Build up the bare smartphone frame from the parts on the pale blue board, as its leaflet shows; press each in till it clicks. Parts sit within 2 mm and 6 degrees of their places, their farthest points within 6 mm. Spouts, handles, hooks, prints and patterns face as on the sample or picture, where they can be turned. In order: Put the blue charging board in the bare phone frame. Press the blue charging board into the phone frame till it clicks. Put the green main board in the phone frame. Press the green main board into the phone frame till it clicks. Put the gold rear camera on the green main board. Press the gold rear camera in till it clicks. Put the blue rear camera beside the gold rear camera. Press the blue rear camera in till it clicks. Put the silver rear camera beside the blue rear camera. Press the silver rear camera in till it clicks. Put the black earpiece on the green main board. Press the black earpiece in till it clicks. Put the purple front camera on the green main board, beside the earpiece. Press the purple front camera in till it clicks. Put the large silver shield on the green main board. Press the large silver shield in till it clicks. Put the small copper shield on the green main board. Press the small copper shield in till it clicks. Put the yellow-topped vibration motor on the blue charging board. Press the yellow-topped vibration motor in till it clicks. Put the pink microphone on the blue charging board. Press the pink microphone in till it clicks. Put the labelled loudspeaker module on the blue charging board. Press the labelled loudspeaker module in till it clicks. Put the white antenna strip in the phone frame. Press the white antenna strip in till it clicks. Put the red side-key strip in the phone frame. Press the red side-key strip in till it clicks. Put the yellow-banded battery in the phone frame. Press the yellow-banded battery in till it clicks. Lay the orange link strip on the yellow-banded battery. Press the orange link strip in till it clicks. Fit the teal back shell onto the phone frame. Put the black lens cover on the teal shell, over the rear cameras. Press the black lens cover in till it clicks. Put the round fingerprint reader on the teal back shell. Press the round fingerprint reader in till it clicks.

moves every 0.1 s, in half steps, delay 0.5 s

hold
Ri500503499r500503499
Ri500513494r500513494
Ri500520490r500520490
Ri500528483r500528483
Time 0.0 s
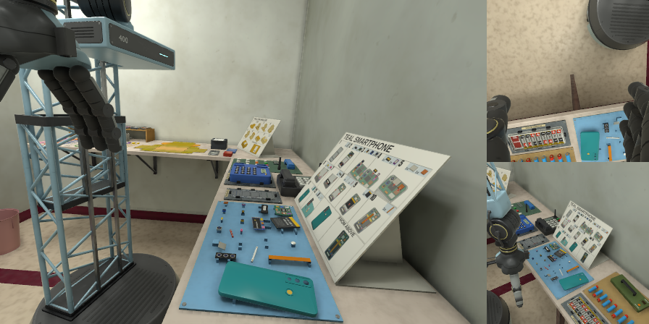C513 R430515335500600500526500597152t500408676i530590678m500590678r470590678e404338368

Ri500522485r500522485
Ri500512491r500512491
Ri500506495r500506495
Ri500503497r500503497
hold
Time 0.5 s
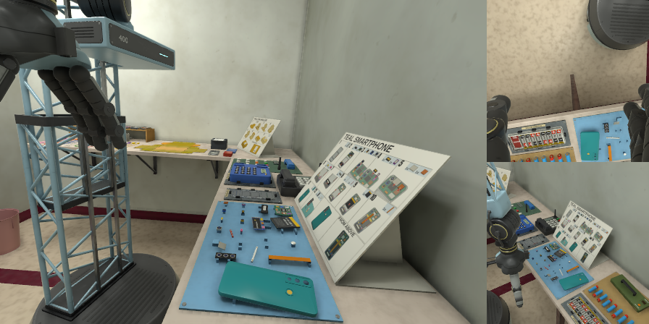C513 R430515335500600500526500597152t500408676i530606671m500590678r470606671e404338368

R505498505t500504500i500502498m500497500r500502498
R513494513t500507500m500493500
R527488526t500510500m500490500
R540484540t500510499m500490499
R552480550t500510499m500490499
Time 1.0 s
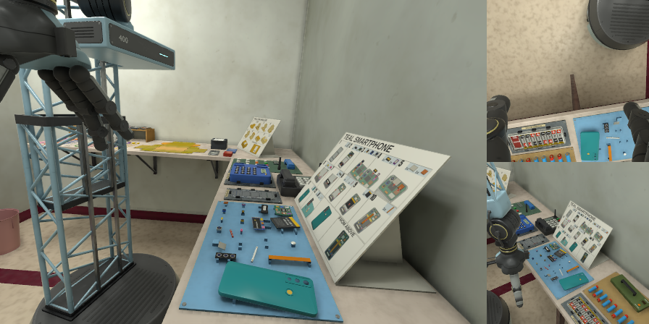C513 R430515335500600500526500597152t500407676i530622659m500590678r470622659e404338368

R563476559t500508500m500490500
R571472567t500507500m500490500
R575472570t500506500m500489500
R576472572t500507500m500489500
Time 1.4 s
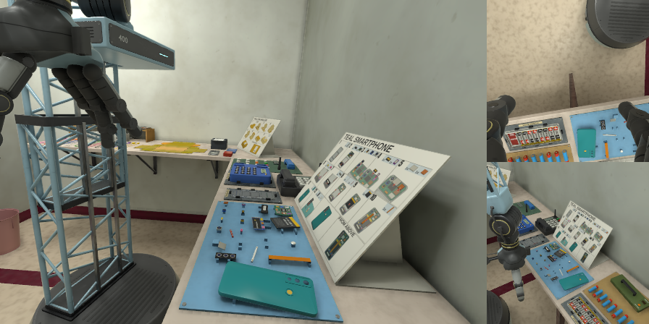C513 R433514338500600500526500597145t500414676i530622660m500583679r470622660e407336370

R576470572t500507500m500495500
R576470572t500508500m500495500
R574470572t500508500
R576470572t500498500
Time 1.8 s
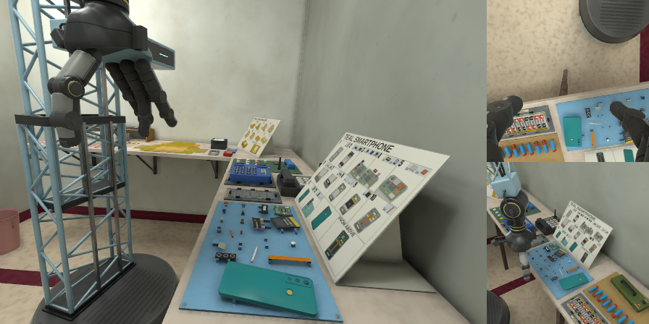C513 R448508352500600500526500597120t500426676i530622660m500568678r470622660e418331378

R576472572t500508500i500501499m500481499r500501499
R575472570t500499499i500503497m500499500r500503497e539484558
R571472567t500503499
R564476561t500503500i500503497m500502501
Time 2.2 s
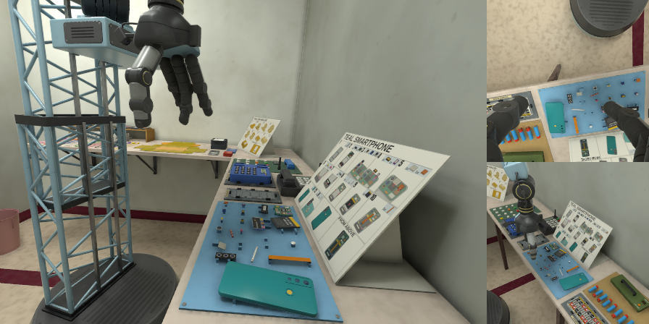C513 R463502366500600500526500597105t500432676i530622660m500561678r470622660e429325391

R554478551i500505496m500504500r500505496
R540482540t500503500
R530488529i500504497r500503497
R520494519i500501499
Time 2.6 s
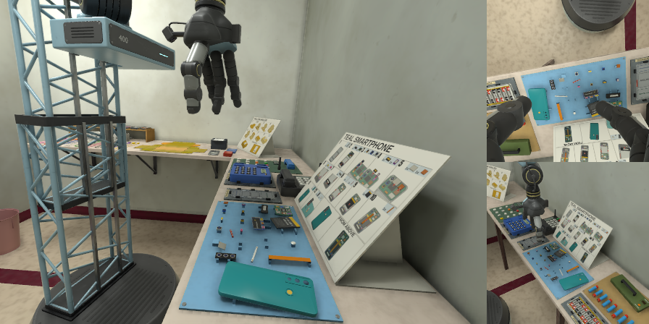C513 R482495383500600500526500597092t500437676i530621660m500552678r470621660e438321403

R514496511
R507496506
R502498502
Ri500502498
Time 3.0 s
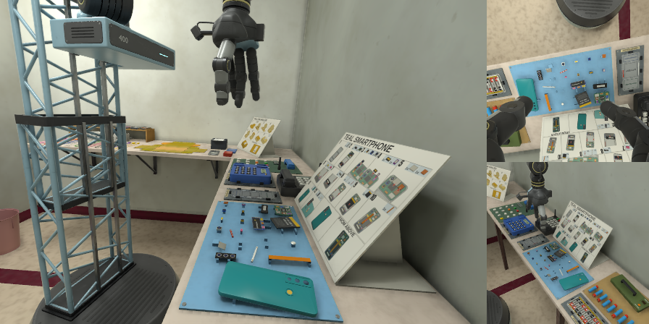C513 R493491393500600500526500597094t500439676i530625657m500557678r470625657e443319412

hold
hold
R500502500
R500508500i500503497e500508500
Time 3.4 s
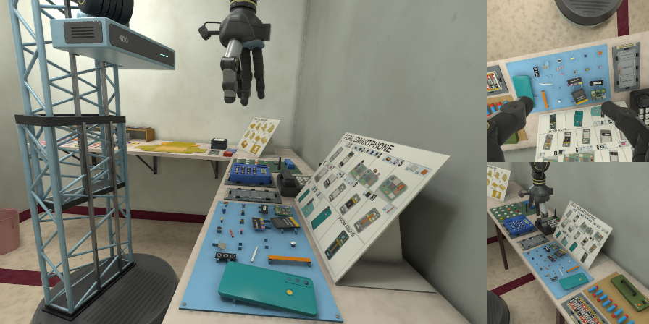C513 R496490396500600500526500597094t500440676i530623659m500558678r470625657e444319414

R500518500e500518502
R498526500e498526502
R500532500e498534502
R500540500e500540500
R500548500e504546499
R500552500e507548497
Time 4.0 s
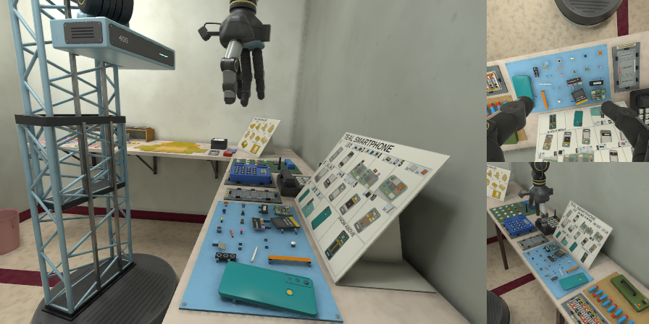C513 R496490396500600500526500597094t500440676i530623659m500558678r470625657e445319414

R500550500e505546497
R500542500e500542500
R500538500e498540502
R500540500e498540502
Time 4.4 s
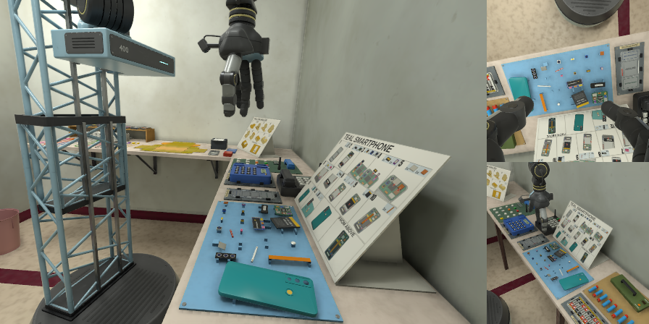C513 R496498396500600500526500597094t500440676i530622659m500558678r470625657e445327414

R500542500e500542500
R500544500e500542500
R500544500e500542500
R500540500e498542500
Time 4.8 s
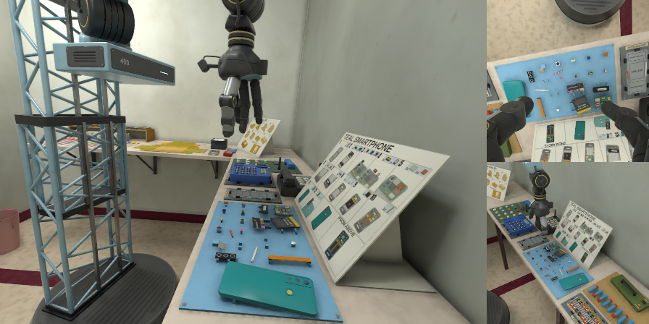C513 R496509396500600500526500597094t500440676i530622659m500558678r470625657e446337414

R500540500e500540500
R500540500e500540500
R500540500e498540502
R500540500e498542502
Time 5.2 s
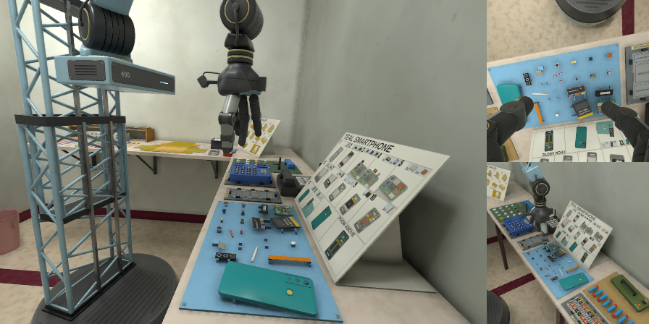C513 R496517396500600500526500597094t500440676i530622659m500558678r470625657e446346414

R498542502e500542500
R500544500e502542500
R500542500e500542500
R500540500e498540500
